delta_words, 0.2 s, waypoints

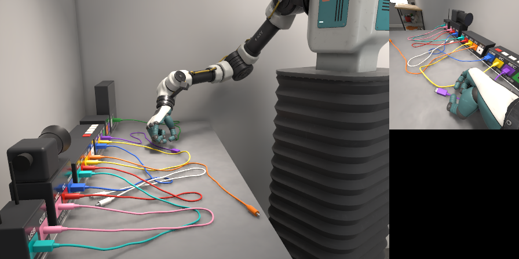R -89 328 1011, 35 88 -31, -66 0 -75, 5, tips 18 32 105, 18 62 106, 7 44 73, -10 40 65, -21 39 59. Base. Camera 1132, 0 26 96, 100 0 0

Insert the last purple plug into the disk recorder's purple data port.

R right 8 down 17 near 6 close 1t499497502i499503502m500500501r500500501l500500501 B500500500
